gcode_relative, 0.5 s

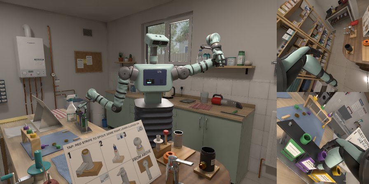R -92 -629 130, -3 -2 -100, 46 -89 0, 39, tips 13 13 105, 18 65 105, 4 65 105. L 317 367 561, 0 0 -100, -100 0 0, 81, tips 13 10 103, 18 -89 104, 3 -90 105. Base. Camera 1360 -246 571, -98 9 -17, 9 100 -1

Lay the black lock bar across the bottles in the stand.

T1 G91 G1 X0.0 Y0.0 Z0.0 A0.0 B0.0 C0.0 S56.4
T1 M100 (thumb) -0.2 -9.6 0.2
T1 M100 (index) 0.0 9.7 0.2
T1 M100 (middle) -0.1 7.0 0.1
T2 G91 G1 X-0.2 Y-0.3 Z0.1
